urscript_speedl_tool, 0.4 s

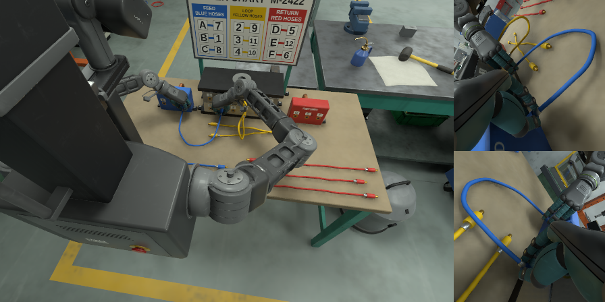R -32 779 790, 0 95 31, -100 -2 5, 9, tips 18 34 124, 25 58 126, 8 59 127, -10 43 56. L -224 775 818, 9 95 29, -97 2 24, 8, tips 20 -35 124, 26 -58 126, 5 -59 126, -10 -43 56. Base. Camera 1652, 0 82 58, 100 0 0

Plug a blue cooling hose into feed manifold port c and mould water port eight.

speedl(in_tool([0.003, 0.002, -0.001, 0.00, 0.02, 0.00]), a=5) # right
rq_move(198) # right
set_thumb([-0.005, -0.084, 0.026]) # right
set_index([0.011, 0.060, 0.012]) # right
set_middle([0.004, 0.061, 0.016]) # right
set_ring([0.000, -0.001, 0.004]) # right
speedl(in_tool([0.002, 0.000, -0.001, 0.00, 0.01, 0.00]), a=5) # left
rq_move(178) # left
set_thumb([-0.016, 0.124, 0.051]) # left
set_index([0.013, -0.084, 0.022]) # left
set_middle([0.005, -0.082, 0.028]) # left
set_ring([0.000, 0.004, 0.021]) # left
set_base([0.000, 0.000, 0.000])
